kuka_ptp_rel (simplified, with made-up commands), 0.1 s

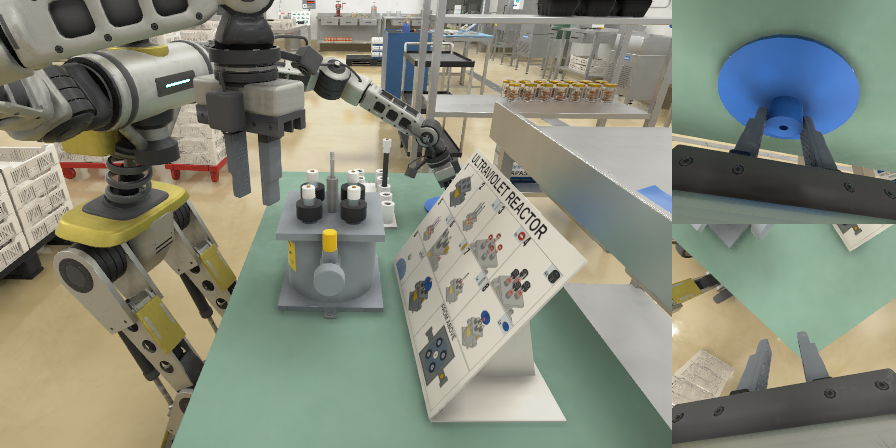R joints 124 60 -105 99 -71 102 -37, 421 -309 331, 0 0 -100, 97 -25 0, 32. L joints 83 38 -122 42 -74 38 20, 633 444 29, 41 12 -91, -27 96 0, 39. Torso joints 372. Base. Camera 641 -725 523, -26 85 -45, 96 29 1

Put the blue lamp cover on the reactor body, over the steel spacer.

R: PTP_REL {A1 0.03, A2 0.09, A3 0.01, A4 0.09, A5 -0.01, A6 0.00, A7 0.01}
L: PTP_REL {A1 1.37, A2 0.78, A3 -0.47, A4 1.78, A5 -0.70, A6 0.39, A7 0.78}
L: GRIP(29.1)
